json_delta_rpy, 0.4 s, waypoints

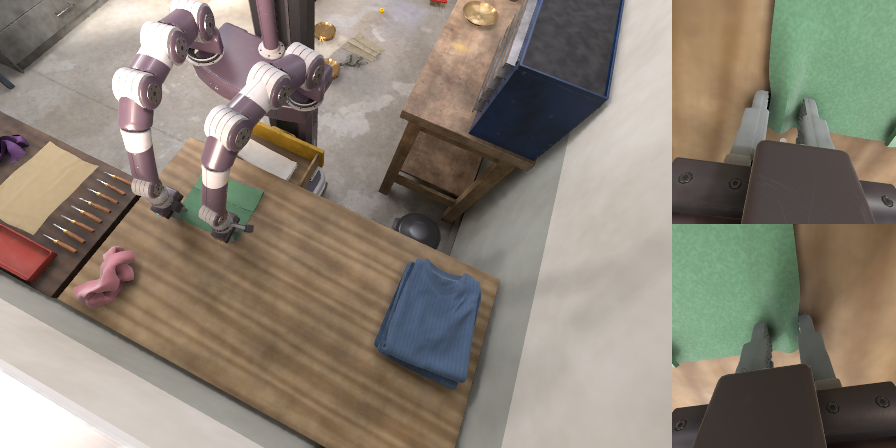R 532 -88 816, -5 0 -100, 100 5 -5, 27. L 518 131 814, -5 -1 -100, -100 -8 5, 29. Base. Camera 715 559 1884, -35 -10 -93, -43 90 7

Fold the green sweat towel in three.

{"right": {"position": {"x": -4.6, "y": -0.5, "z": -3.9}, "rotation": {"roll": 0.1, "pitch": 0.7, "yaw": 0.0}, "grip": 0.22}, "left": {"position": {"x": -2.2, "y": -0.5, "z": -3.9}, "rotation": {"roll": 0.0, "pitch": 0.1, "yaw": 0.0}, "grip": 0.25}, "base": {"forward": 0.1, "left": 0.0, "turn_left": 0.0}}
